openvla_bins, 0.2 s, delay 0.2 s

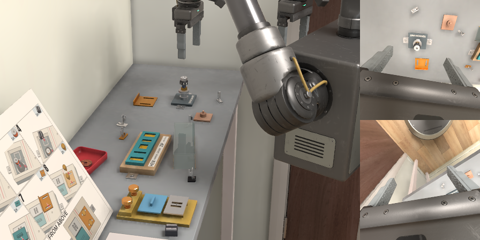R 305 -209 1623, 0 90 43, -61 34 -72, 110. L 26 -201 1666, 1 90 43, -35 41 -84, 110. Base. Camera 1562, -1 -90 -43

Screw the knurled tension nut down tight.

128 128 128 128 128 128 255 128 128 128 128 128 128 255 128 128 128
